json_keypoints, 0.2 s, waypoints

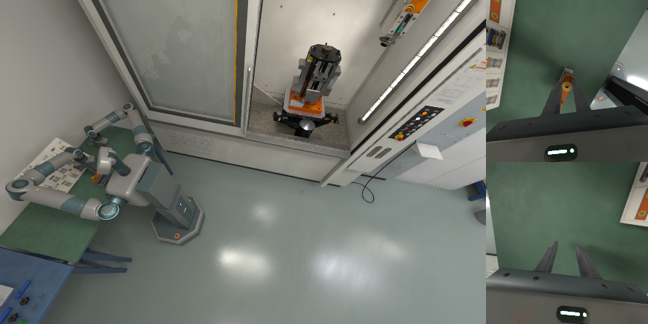R 581 -318 78, 0 0 -100, 100 -1 0, 46. L 502 -80 139, 0 0 -100, -87 -49 0, 26. Base. Camera -731 395 1460, 5 -52 -85, -98 -18 5
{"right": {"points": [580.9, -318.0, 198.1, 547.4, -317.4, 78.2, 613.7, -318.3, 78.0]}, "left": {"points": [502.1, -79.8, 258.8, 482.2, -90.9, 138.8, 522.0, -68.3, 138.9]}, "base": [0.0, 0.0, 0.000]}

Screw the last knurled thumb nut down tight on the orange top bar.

{"right": {"points": [580.7, -318.1, 197.7, 547.5, -317.3, 77.7, 613.7, -318.6, 77.6]}, "left": {"points": [502.9, -80.0, 257.2, 485.9, -77.6, 137.2, 519.8, -81.8, 137.2]}, "base": [0.1, -0.4, 0.000]}
